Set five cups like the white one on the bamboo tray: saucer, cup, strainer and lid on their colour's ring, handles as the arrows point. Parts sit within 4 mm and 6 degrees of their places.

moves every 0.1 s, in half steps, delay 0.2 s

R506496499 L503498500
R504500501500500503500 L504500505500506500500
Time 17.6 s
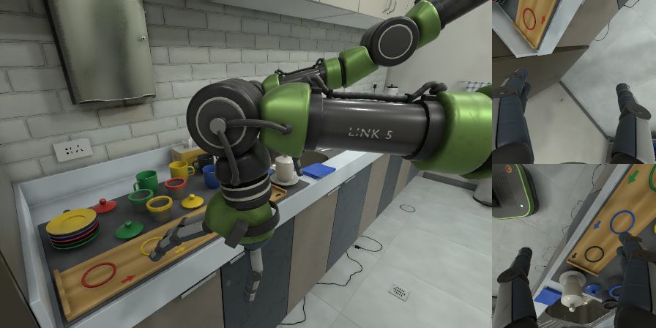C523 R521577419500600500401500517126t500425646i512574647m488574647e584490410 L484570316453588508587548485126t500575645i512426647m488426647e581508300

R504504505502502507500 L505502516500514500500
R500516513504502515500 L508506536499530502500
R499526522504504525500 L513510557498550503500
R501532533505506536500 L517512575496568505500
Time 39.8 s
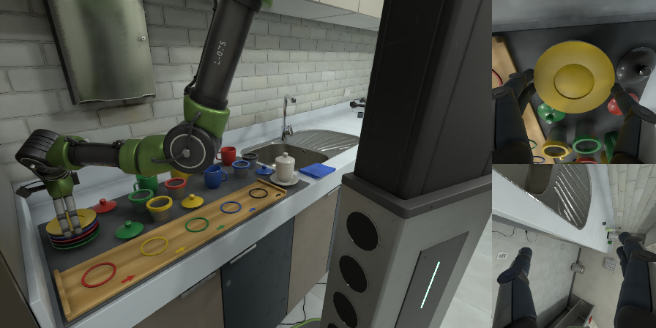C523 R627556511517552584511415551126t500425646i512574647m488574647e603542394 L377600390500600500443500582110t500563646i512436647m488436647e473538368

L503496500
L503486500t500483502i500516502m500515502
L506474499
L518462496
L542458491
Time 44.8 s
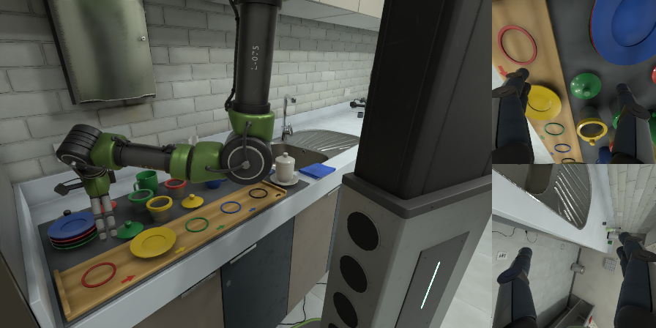C523 R627556511517552584511415551126t500425646i512574647m488574647e603542394 L398596387500600499452501588126t500575646i512426647m488426647e492543366

L397496518502508501500
L429496512
L464496505
L486496502500502503500
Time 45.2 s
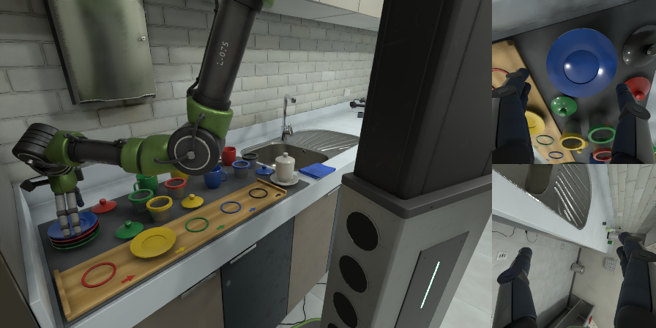C523 R626556511517552584511415551126t500425646i512574647m488574647e603542394 L379596390501600500457500590126t500575646i512426647m488426647e472538368

hold
hold
hold
hold
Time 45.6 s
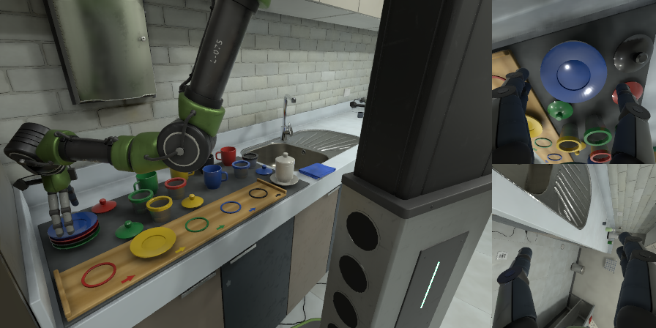C523 R627556511517552584511415551126t500425646i512574647m488574647e603542394 L377596390500600500458500591126t500575646i512426647m488426647e470537368

hold
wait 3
L506512499
L506528499
L506536499
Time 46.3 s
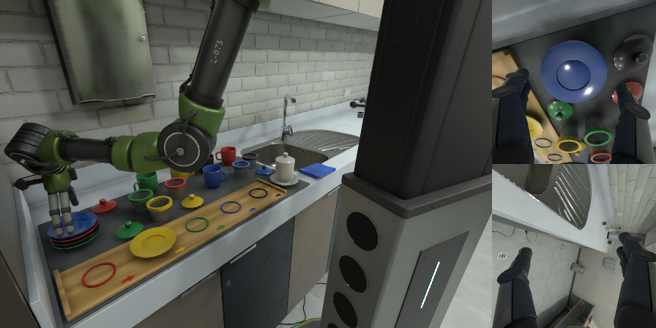C523 R627556511517552584511415551126t500425646i512574647m488574647e603542394 L377596390500600500458500591126t500575646i512426647m488426647e470537368

L504534498t500496500i500504500m500505500
L501520498500500500500t500488500i500512500m500512500
hold
Lt500489499i500510499m500510499
